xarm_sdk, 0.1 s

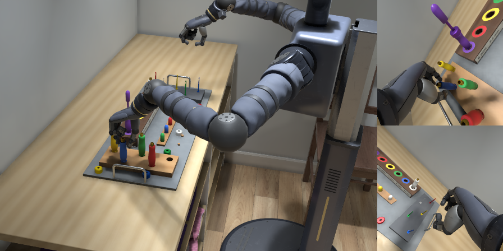R 538 -187 229, 12 5 -99, 91 39 13, 12, tips 17 28 106, 17 66 108, 6 44 74, -10 40 66, -21 39 59. L 519 400 99, 2 20 -98, -99 12 0, 16, tips 16 -25 124, 15 -68 126, 7 -43 74, -10 -40 66, -21 -39 59. Base. Camera -101 1437 854, 32 -81 -50, -92 -39 5
right.set_servo_cartesian([538.0, -186.6, 228.9, 172.8, 0.0, 113.3])
right.set_gripper_position(110)
right.move_thumb(17.3, 27.6, 106.3)
right.move_index(17.3, 66.5, 107.7)
right.move_middle(6.1, 43.6, 74.4)
right.move_ring(-10.1, 40.1, 65.8)
right.move_little(-21.5, 39.1, 59.5)
left.set_servo_cartesian([518.6, 399.9, 98.8, 179.7, 11.8, -96.8])
left.set_gripper_position(139)
left.move_thumb(15.7, -24.9, 124.3)
left.move_index(15.4, -68.2, 125.6)
left.move_middle(6.5, -43.1, 74.2)
left.move_ring(-10.2, -40.0, 66.2)
left.move_little(-21.2, -39.2, 59.3)
base.move(0.0, 0.0, 0.0)

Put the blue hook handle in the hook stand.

right.set_servo_cartesian([537.7, -186.8, 228.9, 172.8, 0.0, 113.3])
right.set_gripper_position(113)
right.move_thumb(17.3, 26.8, 107.0)
right.move_index(17.4, 67.0, 108.0)
right.move_middle(6.0, 43.6, 74.6)
right.move_little(-21.2, 39.1, 59.6)
left.set_servo_cartesian([518.7, 399.9, 92.6, 179.8, 11.8, -96.8])
left.set_gripper_position(87)
left.move_thumb(14.7, -28.9, 124.3)
left.move_index(15.4, -63.2, 125.6)
left.move_middle(6.5, -43.2, 74.4)
left.move_ring(-10.3, -39.9, 66.2)
left.move_little(-21.1, -39.7, 58.6)
base.move(-0.2, 0.0, 0.0)
